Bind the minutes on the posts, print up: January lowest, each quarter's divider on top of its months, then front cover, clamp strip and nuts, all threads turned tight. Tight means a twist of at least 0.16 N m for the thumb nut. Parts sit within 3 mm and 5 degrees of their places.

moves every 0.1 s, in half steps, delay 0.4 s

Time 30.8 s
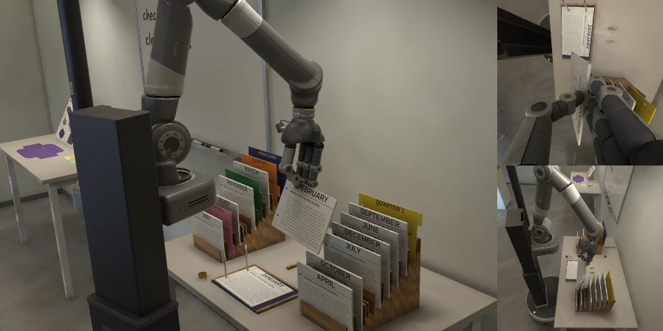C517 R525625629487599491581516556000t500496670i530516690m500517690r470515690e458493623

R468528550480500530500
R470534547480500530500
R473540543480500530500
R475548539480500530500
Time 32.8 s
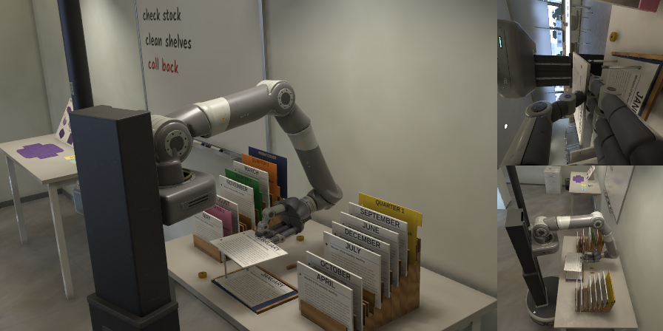C517 R498679666420522445518597513000t500496670i530516690m500517690r470517690e513576678

hold
hold
hold
R502506502500496498500
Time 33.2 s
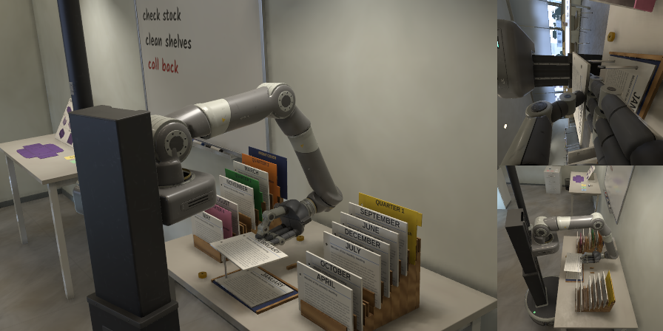C517 R498680666420523445518597513000t500496670i530516690m500517690r470517690e513578678

R503512506499492496500
R503514508499490496500
R501516506500492496500
R500516502500496498500
R502516500
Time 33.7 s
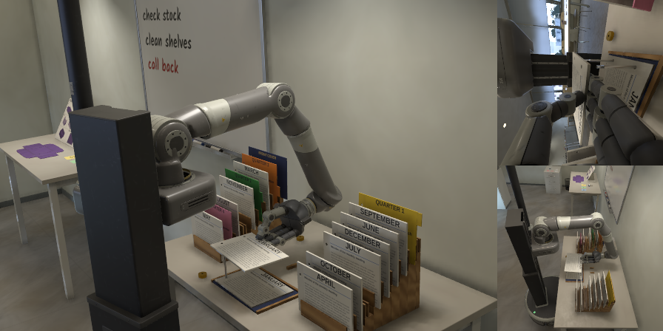C517 R498681666421524443519597514000t500496670i530516690m500517690r470517690e513578679

R504512500
R504508502
R502506502
R500506500
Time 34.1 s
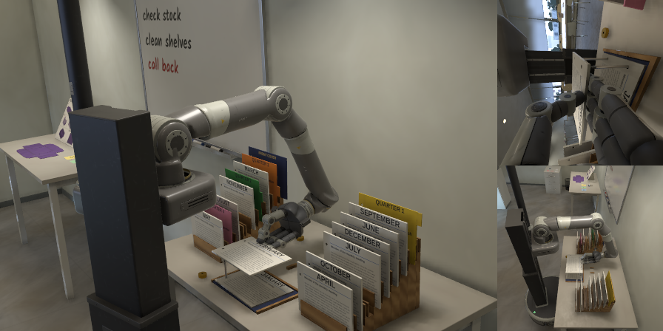C517 R498685667425525439521597515000t500496670i530516690m500517690r470517690e511581681

hold
hold
hold
R498514498500500498500
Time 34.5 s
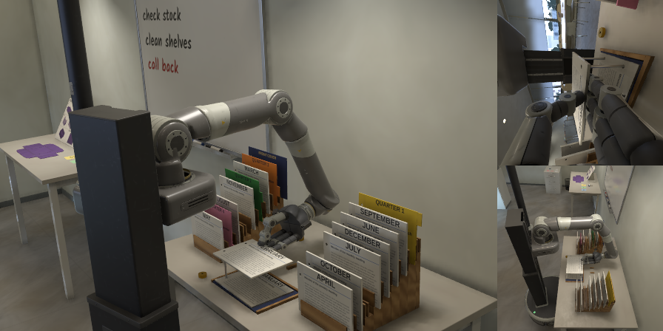C517 R499687668425525439521597515000t500496670i530516690m500517690r470517690e511583681

R496526498502500496500
R496534498503498494500
R498536500505498495500
R500538500505500495500
R500538498505500495500
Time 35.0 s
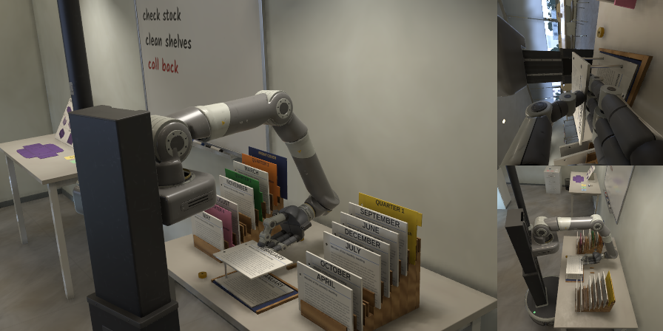C517 R499687668425526439521597515000t500496670i530516690m500517690r470517690e511584681

R500534498503500494500
R498526500503500494500
R498514500
hold
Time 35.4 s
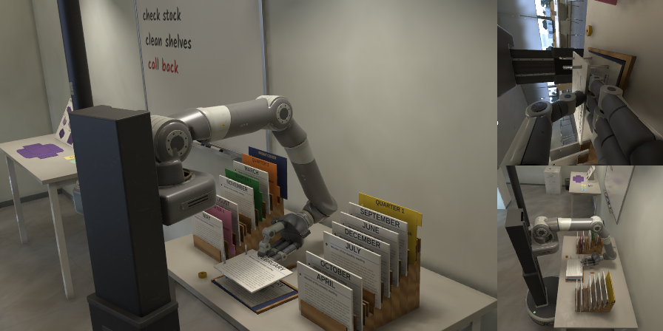C517 R498697667426531440525595518000t500497670i530516690m500517690r470517690e511589681

hold
hold
R516500498t500498503
R533500496t500499503
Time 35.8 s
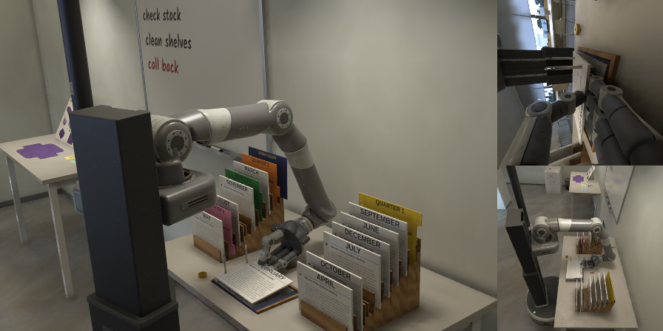C517 R498703667428534440528594520000t500497670i530516690m500517690r470517690e511591681

R545500493
R547498494t500504500
R543498493t500506498
R539494495500500498500t500502498
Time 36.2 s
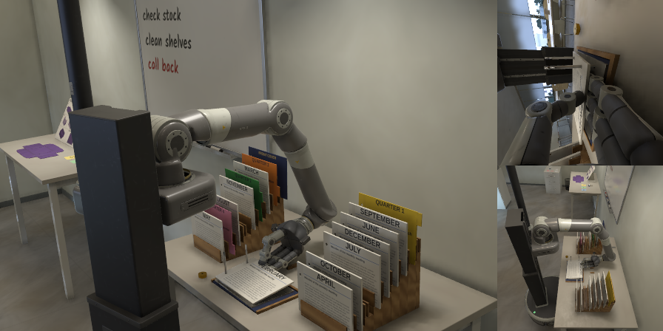C517 R499703667427535441528594520000t500496671i530516690m500517690r470517690e511592681

R529476495502500496500t500500499
R521454496505500495500t500499499
R512430501509500489500
R503412508512500483500
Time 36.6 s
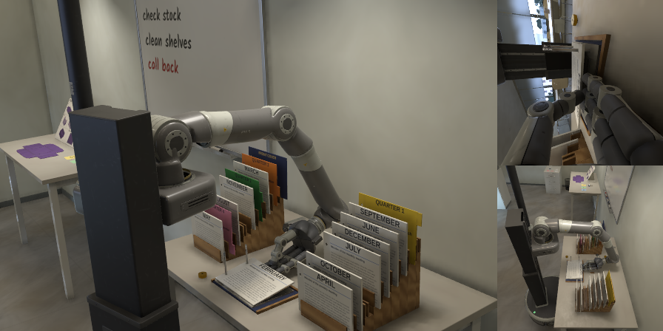C517 R508702666428535440528594520000t500496673i530513689m500514690r470512689e513596678

R496408520515500480500
R490412529517500478500
R490418535519500478500
R487422537519502476500e447380489
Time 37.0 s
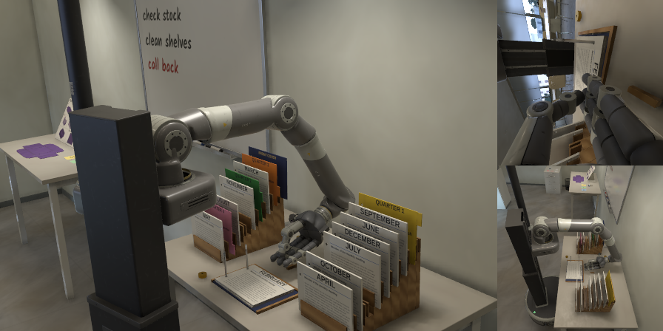C517 R514693665429541442533591524000t500495672i530512689m500514690r470511689e515583677

R485424538519502476500
R485424540519500476500
R485428540519500476500
R487430541519502476500
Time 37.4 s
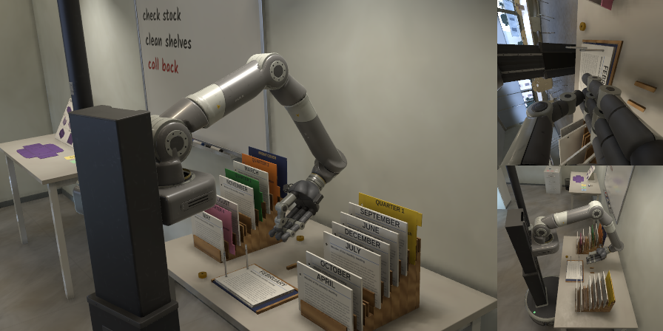C517 R513674671438559449548580535000t500495672i530512689m500514690r470511689e507553675

R485432540519502476500
R482434544519502474500
R480436548519502474500
R480440550519500476500
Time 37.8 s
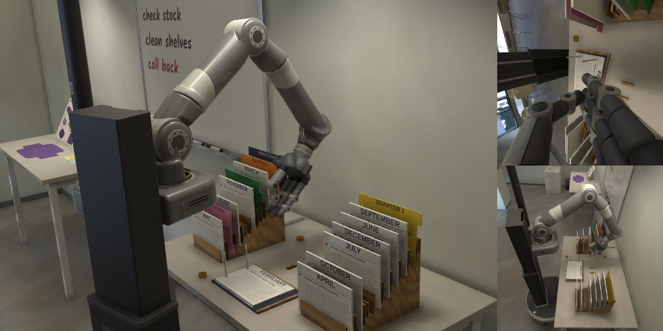C517 R510660679449575458561566545000t500495672i530512689m500514690r470511689e493528671

R477446554519500476500
R475452559519502474500
R472458565519502474500
R469464571519500476500
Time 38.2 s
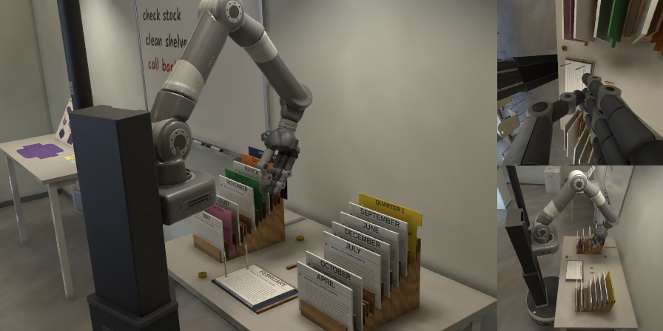C517 R506643691467591473574542553000t500495672i530512689m500514690r470511689e477511662

R468474577517500478500
R466482580517502478500
R463494584517502478500
R461502586517500480500
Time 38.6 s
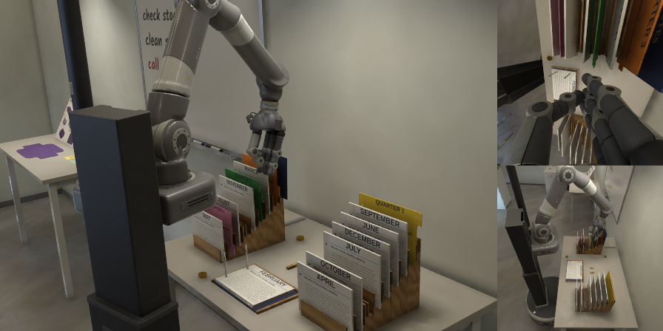C517 R501633704486598487580519557000t500495672i530512689m500514690r470511689e464502654

R461508590517500480500
R461512588516500482500
R464516580514500484500
R469520571512500485500
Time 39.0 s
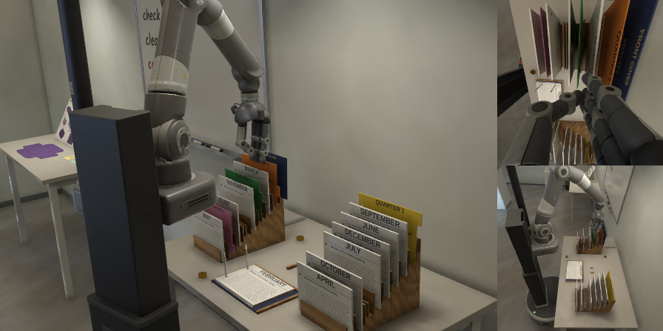C517 R494629722503600500582497557000t500495672i530512689m500514690r470511689e455499653

R478520550509500489500
R488520529507500493500
R497512512
hold
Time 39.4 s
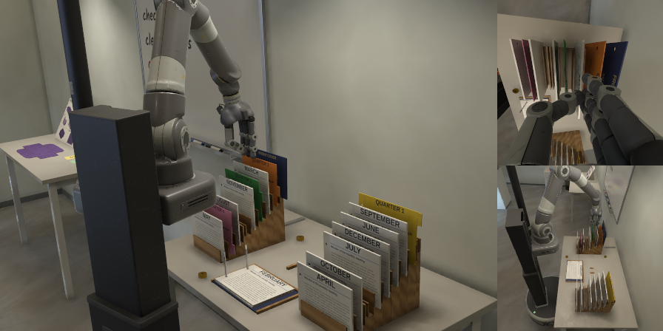C517 R487630740515598510581482556000t500495672i530512689m500514690r470511689e449502661

hold
hold
Rt500490503
R500500500t500491503
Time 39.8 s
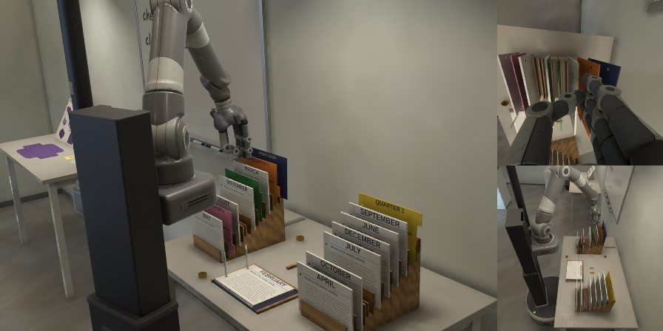C517 R483635750523596515579473554000t500495672i530512689m500514690r470511689e446505666

Rt500491503
Rt500492502
hold
Rt500495501
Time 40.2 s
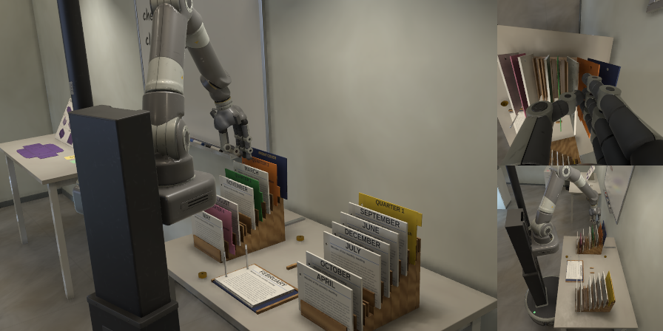C517 R483635750523596516579473554000t500494672i530512689m500514690r470511689e446505666

hold
hold
hold
R504512497500498500500
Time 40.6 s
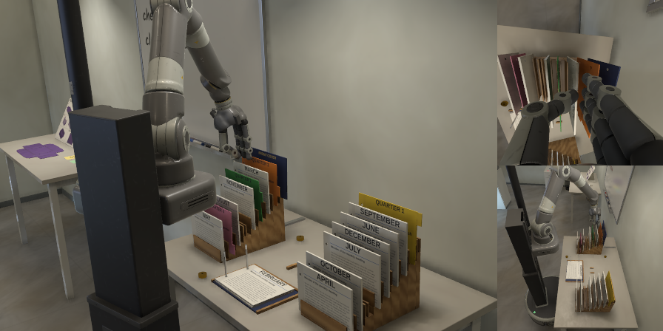C517 R483635750522596516579473555006t500484675i530512689m500513690r470511689e446505666

R507524493500496498500
R507528495
R504528497498498500500t500501500
R502530496
R500530500
